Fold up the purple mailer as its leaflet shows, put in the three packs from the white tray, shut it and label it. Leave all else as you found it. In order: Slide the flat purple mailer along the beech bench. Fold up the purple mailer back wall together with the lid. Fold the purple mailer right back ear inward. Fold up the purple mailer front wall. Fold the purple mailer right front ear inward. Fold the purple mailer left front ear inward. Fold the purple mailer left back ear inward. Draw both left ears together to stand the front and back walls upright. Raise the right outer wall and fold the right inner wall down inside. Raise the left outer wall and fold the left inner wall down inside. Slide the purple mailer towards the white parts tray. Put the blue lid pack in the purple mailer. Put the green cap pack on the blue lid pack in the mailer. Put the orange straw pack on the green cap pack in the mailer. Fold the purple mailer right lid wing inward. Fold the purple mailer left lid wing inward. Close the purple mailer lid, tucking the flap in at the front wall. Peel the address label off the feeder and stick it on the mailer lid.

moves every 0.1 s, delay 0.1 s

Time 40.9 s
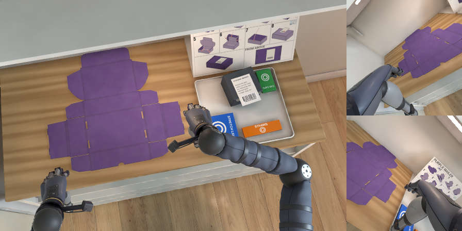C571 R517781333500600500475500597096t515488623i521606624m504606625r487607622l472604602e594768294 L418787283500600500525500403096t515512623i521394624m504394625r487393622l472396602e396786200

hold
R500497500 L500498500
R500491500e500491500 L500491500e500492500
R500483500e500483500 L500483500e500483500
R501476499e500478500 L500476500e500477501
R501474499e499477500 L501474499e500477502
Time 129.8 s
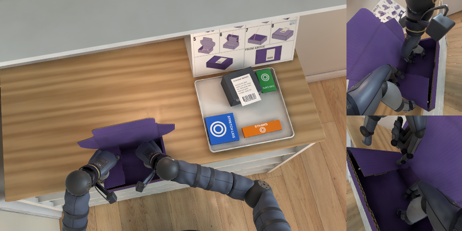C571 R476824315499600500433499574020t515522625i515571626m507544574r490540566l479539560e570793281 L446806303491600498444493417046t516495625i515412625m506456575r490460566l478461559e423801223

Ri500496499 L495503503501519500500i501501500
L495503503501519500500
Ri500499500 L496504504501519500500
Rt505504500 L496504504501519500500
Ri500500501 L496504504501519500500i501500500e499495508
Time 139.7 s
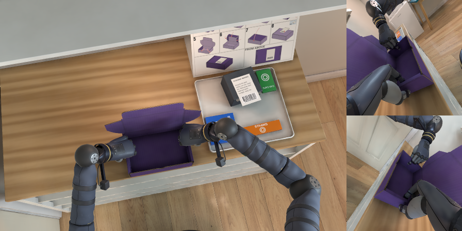C571 R515816329496599510400496497000t515537624i516556626m507544570r491540561l479540556e605782284 L460816318500599511407504464000t515466624i517446624m506455562r490457556l478458550e430798235

R501500499m500500497r500500497l500500498
R502500498 L500499498
R502499498m500500497r499501498l500501498
hold
hold
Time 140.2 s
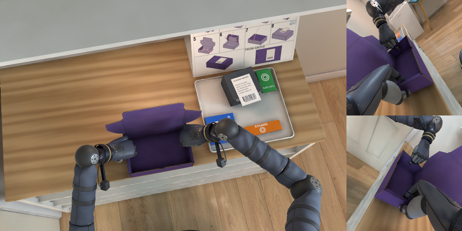C571 R516816329496599510400496497000t515537624i516557626m507544566r490540558l479540553e606782284 L461816317500599511407504464000t515466624i517446624m506455562r490457556l478458550e430798235

Rt502513496m500501498r500501499l500501499
B506500500
B520500500
Rm500500499r500501499 B535500500
B546500500
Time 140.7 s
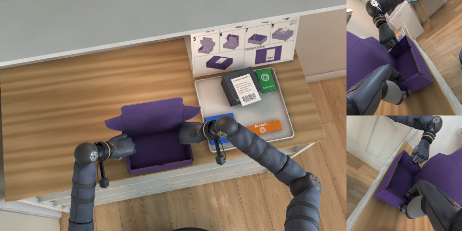C571 R515815333496599511400496497000t515537624i516557626m507545563r490541557l478542552e605782287 L460815321499599511407504464000t515465624i517446624m506455562r490457556l478458550e429798238

L498503504 B548500500
B542500500
B529500500
hold
R502499497
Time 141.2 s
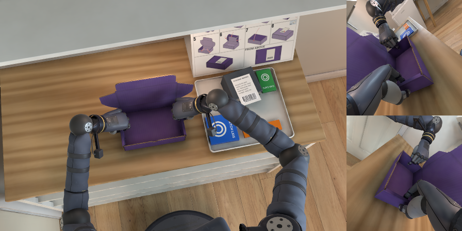C571 R509816354496599510400496497000t515538624i516557626m507545563r490542556l478542551e599782308 L454817343500599510407504464000t515465624i517446624m506455562r490457556l478458550e423798259

hold
hold
hold
hold
hold
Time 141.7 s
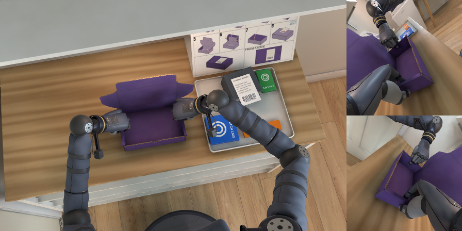C571 R509816353496599510400496497000t515538624i516557626m507545563r490542556l478542551e599782308 L454816342500599511407504464000t515465624i517446624m506455562r490457556l478458550e423798259

hold
hold
hold
R500500500t502509497i502489496r500501500 L500500500t502492497i501508497
Rt500503499i500497499r500501500 Lt500498499i500502499
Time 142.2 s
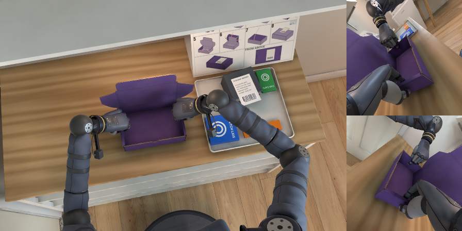C571 R509816353496599510400496497000t515537624i516557626m507545563r490542556l478542551e599782308 L454816342500599511407504464000t515465624i517446624m506455562r490457556l478458550e423798259

Rt500499500i500501500r500499500 Lt500501500i500499500
Rt500498500i500502500r500499500 Lt500502500i500498500
Rt500497500i500503500 Lt500503500i500497500
Rt500496500i499505500m500500501 Lt500504500i499495500
Rt500487500i499513499m500500502r500499502l500498504 Lt500513500i499485500m500500502r500500503l500501503
Rt500480500i499519499m500499507r500499506l500499503 Lt500515501i498482501m500501507r500501504l501503504
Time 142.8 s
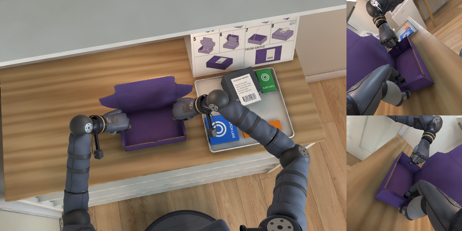C571 R509816353496599510400496497005t515533624i515562626m507545563r490541556l478542551e599782308 L454816342500599511407503464007t515470624i517441624m506455562r490457556l478458550e423798259

Rt500474500i500524499m500499504r500499505l501498504 Li499485501m500503508r500502507l501502506
Rt500480500i500519500m500499508l501499504 Lm500502508l500501503
Ri500511500r500500502l501499504 Lt500502500m500500506r500500503l500500502
Rt500495500m499500505r500500502l500500504 Li499499500r500500502l500500502
Rl500500502 Lr500500502l501501502
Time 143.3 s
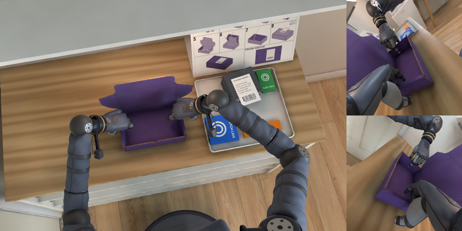C571 R509816353496599510400496497046t515506624i515589625m507543573r490540562l479539558e599782308 L454816342500599511407503464028t515483625i516423626m506457573r490459563l478461556e423798259

Rr500500502 Ll501500502
R500497500r500500502 L500497500l501500502
R499487498500501498500 L501487500499501502500r500501501
R500477496500502496500r500500502 L501477500499501503500l500500501
R504473495500503496500 L500473500498500503500r500501501
R512475496499503496500 L498476499497499501500
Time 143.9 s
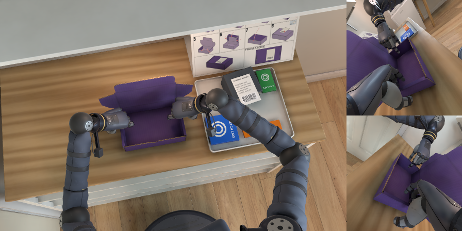C571 R509811352499599510400499498047t515504624i515589625m506544574r490540565l479539559e599780310 L454811342497599510407501464029t515483625i515423625m506456574r490460566l479461559e423796262

R526481498497501498500 L495481499496495498500
R539486501495501500500 L492487498495491494500
R546490501495501501500 L490491497494488491500
R546493501495503501500 L488493497494487489500
R538496499496506502500 L486493497494486489500
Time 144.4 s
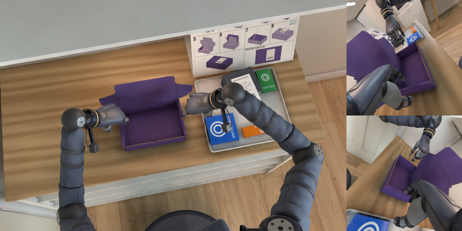C571 R524801351502600505400502501047t515504624i515589625m506544574r490540566l479539559e609774307 L451802341503600502411504454029t515483625i515423625m506456574r490460566l479461559e421793264

R528498499497510501500 L486494497494486489500
R518500498498514500500 L487494496494486489500
R511502498499517500500 L487494496493486488500
R507503497500519500500 L487494496494486489500
R506503497500520500500 L486495496494486489500
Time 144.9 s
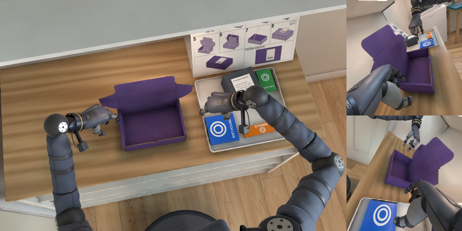C571 R538801351500600500402500522047t515504624i515589625m506544574r490540566l479539559e621771299 L445798339525597494428514432029t515483625i515423625m506456574r490460566l479461559e420795260

R505503497500519500500 L487494496494486489500
R505503497500519500500 L488495497494488490500
R505503497500520500500 L493497498496493494500
R505503497500520500500
R505503498500519500500
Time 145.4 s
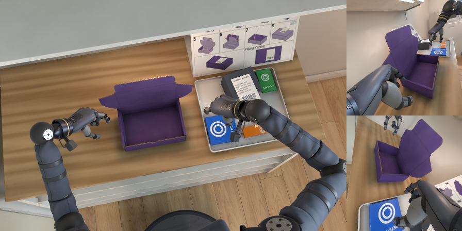C571 R541802349500600500417500555047t515504624i515589625m506544574r490540566l479539559e627770294 L440796337543590492448517416029t515483625i515423625m506456574r490460566l479461559e419797256

R506503497500519500500 L500500500500500500500
R506503497500520500500 L500500500
R505503497500520500500
R504503497500519500500
R505503497500519500500
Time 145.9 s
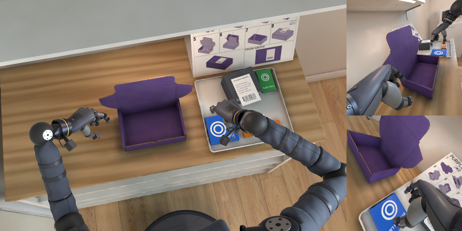C571 R544804348500600500442500581047t515504624i515589625m506544574r490540566l479539559e629772291 L440795337543590492448517416029t515483625i515423625m506456574r490460566l479461559e419797256

R505503497500520500500
R505503497500520500500
R505503497500519500500
R504503497500517499500e493505504
R503502498499511499500e496502504
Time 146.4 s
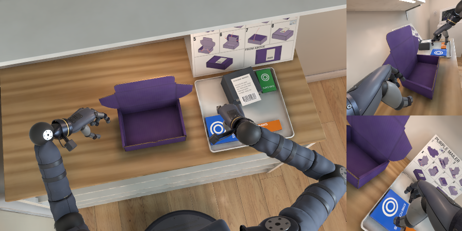C571 R547806346499600501474499597047t515504624i515589625m506544574r490540566l479539559e626776291 L440796337543590492448517416029t515483625i515423625m506456574r490460566l479461559e419797256

hold
R500500500500500500500
hold
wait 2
Rt500494500i501508498m500501506r500500501
Rt500480497i502522494m499512525r499503517l500499507
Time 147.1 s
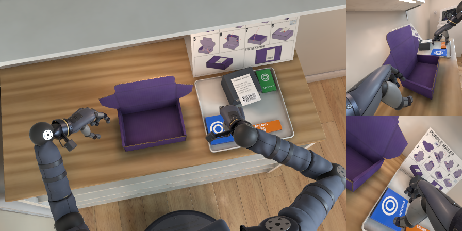C571 R547806346500600500483500599047t515504624i515589625m506544574r490540566l479539559e625776292 L440796337543590492448517416029t515483625i515423625m506456574r490460566l479461559e419797256

Rt500468489i504530488m498549540r496526542l499508532
Rt499467483i505528486m498572531r495567544l494544545
Rt499477485i504521487m499570511r494587520l490581522
Rt500489491m500542496r500566499l492575497
Ri501506496m500521493r503531490
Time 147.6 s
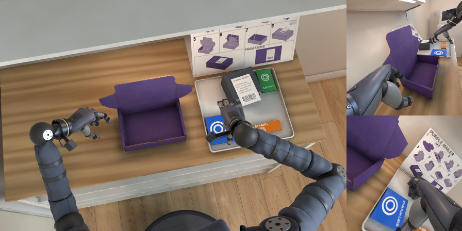C571 R547806346500600500483500599096t513471613i520624611m504609615r485597616l474577606e625776292 L440796337543590492448517416029t515483625i515423625m506456574r490460566l479461559e419797256

Rt501498497r503510495l501512490
R500502501501500500500l500506494
R500512506507500501500l500504495
R500523510512499502500l499503496
R500526510513499503500
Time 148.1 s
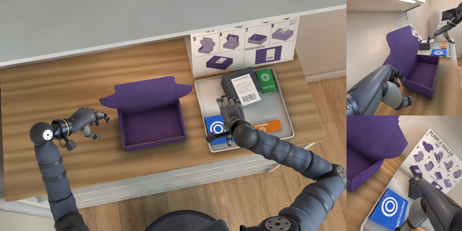C571 R547808347500600504483496598096t515464606i521630607m504630608r487631605l470623586e626777290 L440796337543590492448517416029t515483625i515423625m506456574r490460566l479461559e419797256

R500523509511499502500
R500519506507499501500
R500516502503500501500
R500512501
R500509501501500500500
